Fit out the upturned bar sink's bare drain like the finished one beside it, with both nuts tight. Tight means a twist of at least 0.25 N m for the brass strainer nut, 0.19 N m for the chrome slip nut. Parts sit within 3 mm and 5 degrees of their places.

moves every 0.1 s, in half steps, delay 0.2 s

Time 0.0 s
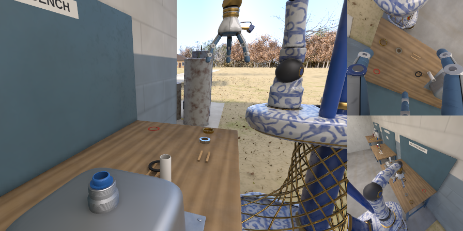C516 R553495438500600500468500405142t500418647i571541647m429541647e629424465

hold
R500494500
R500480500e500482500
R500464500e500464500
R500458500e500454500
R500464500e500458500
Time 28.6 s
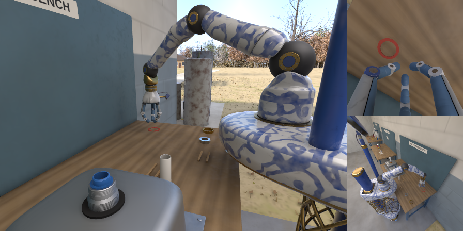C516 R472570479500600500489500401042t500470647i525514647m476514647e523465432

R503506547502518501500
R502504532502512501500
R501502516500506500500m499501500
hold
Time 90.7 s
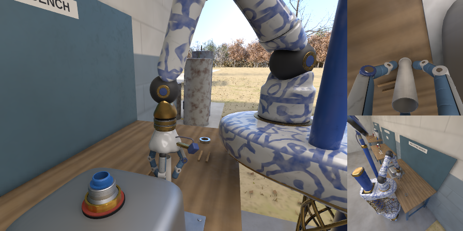C516 R493579364500600501408500461037t500473646i523513646m477514646e524441364

Rt500504500i496498500m504498500
Rt500504500m504498500
Rt500499500i500499500m501500500
Rt500505498i493496497m508496497
Rt500512495i485491492m515491492
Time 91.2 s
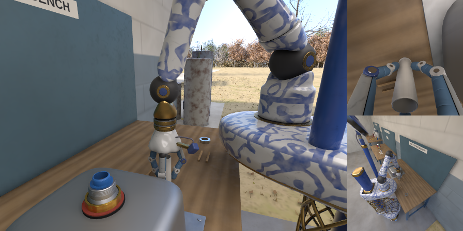C516 R493579364500600501408500461029t500478647i520511647m480511647e524441364

Rt500517493i479489489m520488489
Rt500515493i480489489
hold
hold
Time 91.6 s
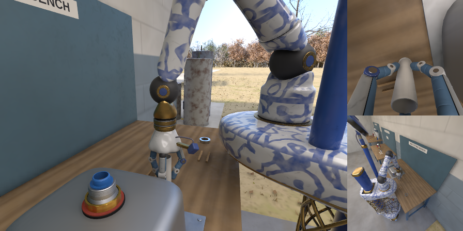C516 R493579364500600501408500461026t500479646i518510646m482510646e524441364

R500488500500496500500
R500474500500490500500
R500454500500482500500
R499436497500476500500
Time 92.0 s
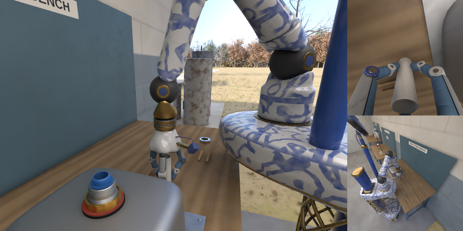C516 R493578363500600500409500460026t500479646i518510646m482510646e526439365

R496416494500468500500e559452508
R494402490500462500500
R491396482500460500500
R488398476501460498500
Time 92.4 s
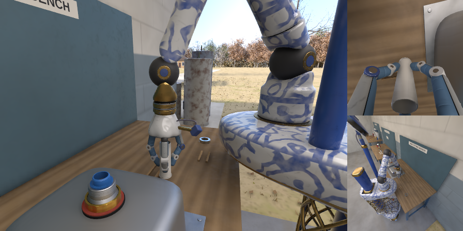C516 R493563363500600500418500443026t500479646i518510646m482510646e538429367

R481402463501460498500
R474410449500460500500
R468424435500460500500
R464440421501460498500
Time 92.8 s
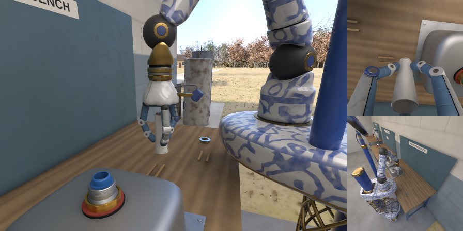C516 R490542357500600500438500422026t500479646i518510646m482510646e548423370

R455460412500460500500
R453480407498462499500
R452496404498460499500i481490490m520490489e456536455
R454504405500460500500
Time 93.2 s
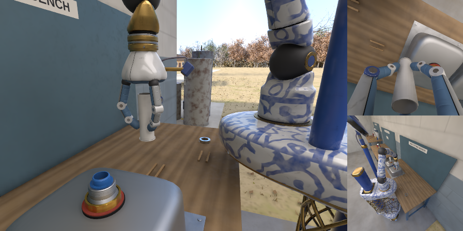C516 R481531340500600501463501407026t500479646i518510646m482510646e544426365

R460508415499464502500
R466508429497468501500
R473504446497476501500
R481498463499482502500
